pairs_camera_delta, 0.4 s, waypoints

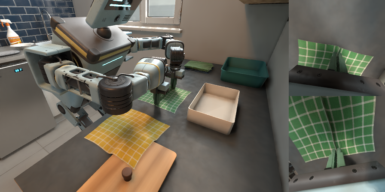R 67 33 767, 1 85 52, 84 27 -47, 5. L 187 -59 919, 1 86 51, 83 28 -49, 4. Base. Camera 436, -1 -86 -51

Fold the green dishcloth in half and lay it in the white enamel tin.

R: position x=+1 y=-5 z=-4 rotation rx=-0.3 ry=-0.2 rz=+0.3 grip=-5 | L: position x=+0 y=-3 z=-2 rotation rx=+0.4 ry=-0.2 rz=+0.3 grip=-4 | base forward=+0 left=+0 turn_left=+0.0
